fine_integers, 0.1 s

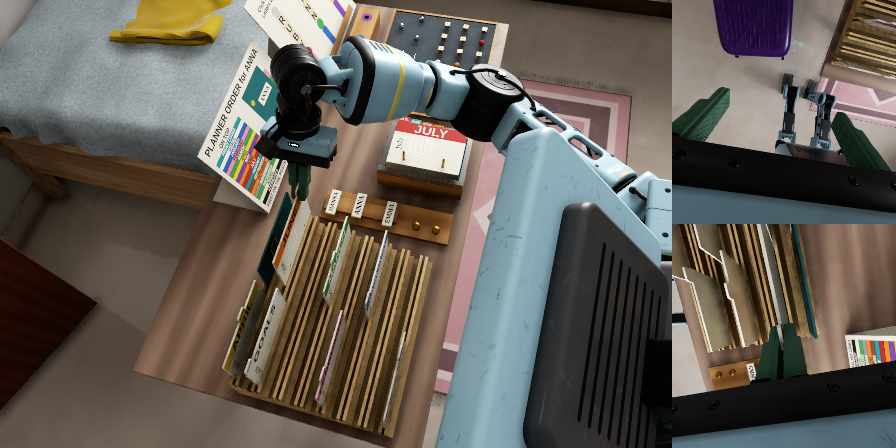R 611 -249 238, -1 40 -91, 100 1 -1, 2. L 369 225 389, 0 0 -100, 0 -100 0, 110. Base. Camera 356 151 1036, 20 -40 -89, -95 -29 -9
61088,-24938,23756,-19842,-19945,-4129,249,36946,22472,38880,31410,26,19,11000,0,0,0

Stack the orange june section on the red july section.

61100,-24932,24367,-19843,-19942,-4134,0,36973,22453,38869,31409,26,21,11000,3,3,4
